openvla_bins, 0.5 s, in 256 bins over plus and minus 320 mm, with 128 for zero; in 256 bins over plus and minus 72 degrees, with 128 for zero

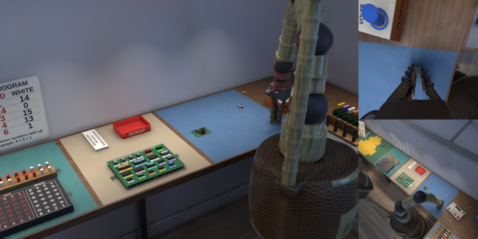R 462 -2 1965, 1 87 49, 65 37 -67, 12. Base. Camera 990, -1 -87 -49

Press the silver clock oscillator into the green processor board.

105 112 100 128 129 128 0 128 128 128
